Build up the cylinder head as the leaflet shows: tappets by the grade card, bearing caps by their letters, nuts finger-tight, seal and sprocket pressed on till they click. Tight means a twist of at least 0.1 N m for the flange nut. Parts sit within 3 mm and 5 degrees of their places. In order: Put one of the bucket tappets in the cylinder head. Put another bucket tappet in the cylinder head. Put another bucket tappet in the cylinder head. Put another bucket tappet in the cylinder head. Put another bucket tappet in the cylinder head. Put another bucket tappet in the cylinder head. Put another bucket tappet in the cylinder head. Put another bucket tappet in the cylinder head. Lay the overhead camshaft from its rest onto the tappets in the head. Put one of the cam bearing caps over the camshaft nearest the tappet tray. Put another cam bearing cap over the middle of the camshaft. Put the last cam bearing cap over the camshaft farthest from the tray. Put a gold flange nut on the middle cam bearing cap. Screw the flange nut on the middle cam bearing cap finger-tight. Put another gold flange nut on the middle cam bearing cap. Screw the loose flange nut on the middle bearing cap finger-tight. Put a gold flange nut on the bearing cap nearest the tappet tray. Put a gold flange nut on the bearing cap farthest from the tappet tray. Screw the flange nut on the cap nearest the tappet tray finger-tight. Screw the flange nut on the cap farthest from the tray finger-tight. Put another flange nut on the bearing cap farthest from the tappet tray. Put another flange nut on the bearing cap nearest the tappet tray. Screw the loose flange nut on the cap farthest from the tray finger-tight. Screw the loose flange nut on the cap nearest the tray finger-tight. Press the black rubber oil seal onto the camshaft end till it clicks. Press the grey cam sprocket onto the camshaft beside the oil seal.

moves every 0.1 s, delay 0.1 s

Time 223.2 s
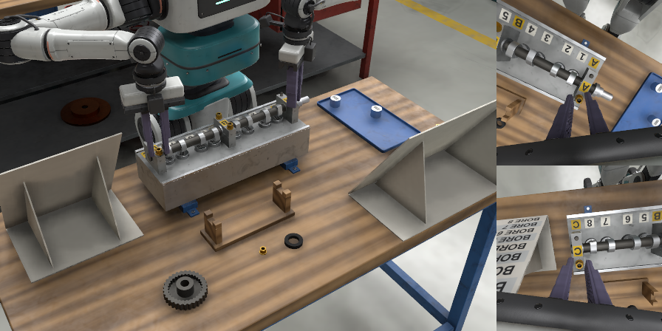C538 R449707526500600500592500540023e376646543 L529707578500600500528499596023e582645631

L500500500499492500500
R500500500500499500500
L500500500500500500500
hold
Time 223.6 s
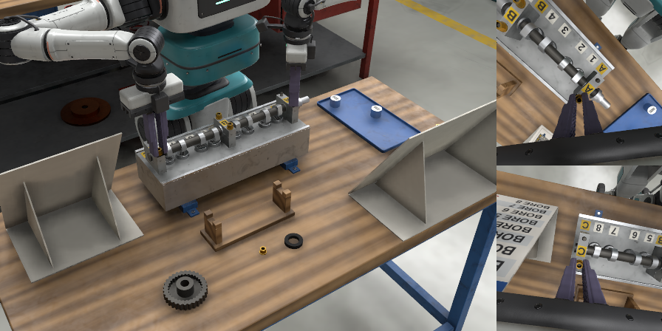C538 R449707526500600500581500558012e376646543 L529707578500600500507500600012e582645631

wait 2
R500500500500517500500 L500500500500517500500
R500500500500535500500e500497501 L500500500500535500500
R500500500500546500500 L500500500500546500500
R500500500500552500500 L500500500500552500500
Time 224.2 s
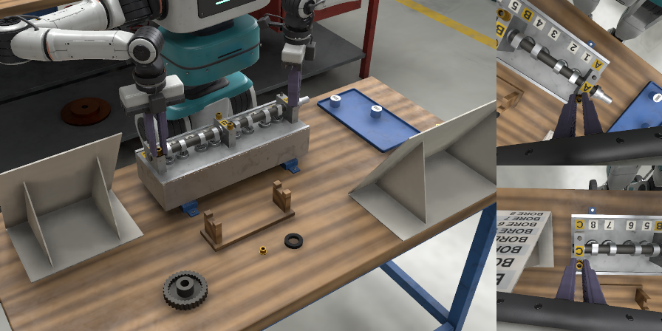C538 R449707526500600500593500536012e376646543 L529707578500600500532500595012e582646631

R500500500500555500500 L500500500500555500500e500501500
R500500500500556500500 L500500500500556500500
R500500500500556500500 L500500500500556500500
R500500500500556500500 L500500500500556500500
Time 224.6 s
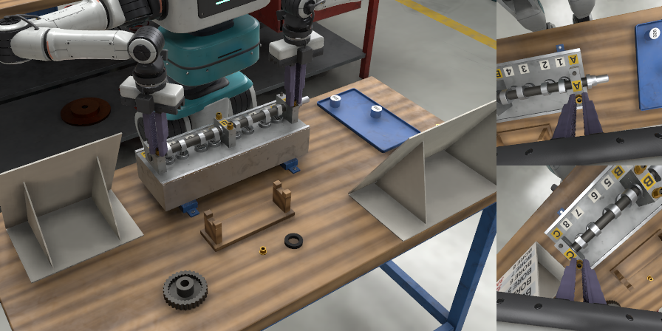C538 R449707526500600500590500457012e376646543 L529707578500600500591500543012e582647631

R500500500500556500500e499498501 L500500500500556500500
R500500500500556499500 L500500500500556500500
R500500500500556499500 L500500500500556500500e500500500
R500500499500556500500 L500500500500556500500
